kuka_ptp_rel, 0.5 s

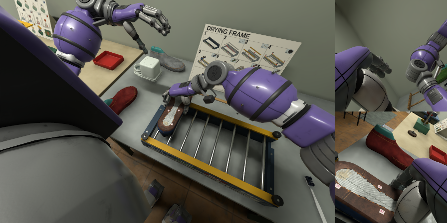R joints 93 -1 -90 76 101 -56 -37, 367 209 116, -14 0 -99, -28 96 4, 74, tips 15 2 125, 20 91 128, 4 91 126, -13 94 121. L joints 28 55 27 92 131 -90 -60, 403 342 332, 25 -66 -71, -25 66 -71, 93, tips 15 7 125, 21 -100 125, 3 -101 126, -13 -101 122. Torso joints 468. Base. Head 40 57. Camera 122 45 542, 41 35 -84, 65 -76 0

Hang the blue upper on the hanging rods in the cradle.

R: PTP_REL {A1 0.04, A2 -0.09, A3 0.05, A4 -0.11, A5 0.03, A6 -0.06, A7 0.00}
R: GRIP(79.8)
R: SET_thumb({thumb_x -1.1, thumb_y -43.4, thumb_z 5.7})
R: SET_index({index_x 0.3, index_y 11.9, index_z -1.1})
R: SET_middle({middle_x -0.7, middle_y 14.3, middle_z 0.7})
R: SET_ring({ring_x -0.4, ring_y 10.6, ring_z -0.3})
L: PTP_REL {A1 0.06, A2 0.01, A3 -0.05, A4 -0.06, A5 0.00, A6 -0.01, A7 -0.02}
L: GRIP(92.9)
